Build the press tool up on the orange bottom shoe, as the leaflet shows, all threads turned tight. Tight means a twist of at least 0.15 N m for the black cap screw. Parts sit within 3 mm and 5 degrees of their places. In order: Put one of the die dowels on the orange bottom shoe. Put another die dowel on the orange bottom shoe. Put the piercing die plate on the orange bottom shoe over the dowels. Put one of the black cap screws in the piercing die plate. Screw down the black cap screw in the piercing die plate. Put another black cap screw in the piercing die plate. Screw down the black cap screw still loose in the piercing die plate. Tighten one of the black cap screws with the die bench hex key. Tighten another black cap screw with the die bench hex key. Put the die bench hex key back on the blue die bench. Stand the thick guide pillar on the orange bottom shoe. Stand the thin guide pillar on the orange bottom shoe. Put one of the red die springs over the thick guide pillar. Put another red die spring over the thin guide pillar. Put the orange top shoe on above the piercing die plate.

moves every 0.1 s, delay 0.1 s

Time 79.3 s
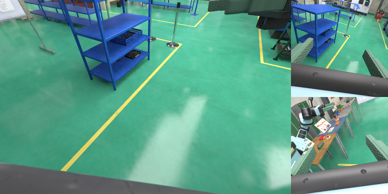C546 R537512323402511515517518597110e617566283 L422505338517513598598505482110e357529241 E507546

B571504567
B573505568
B574505569
B574505570
B575505571
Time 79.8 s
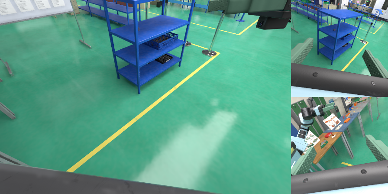C546 R537512323402511515517518597110e618566276 L422505338517513598598505482110e357529240 E507546

B575505571
B575505570
B574504569
B573504568
B571504567
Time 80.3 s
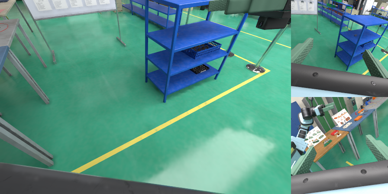C546 R537512323402511515517518597110e619566276 L422505338517513598598505482110e357529240 E507546

B569504565
B567504563
B566504561
B563504558
B559503556
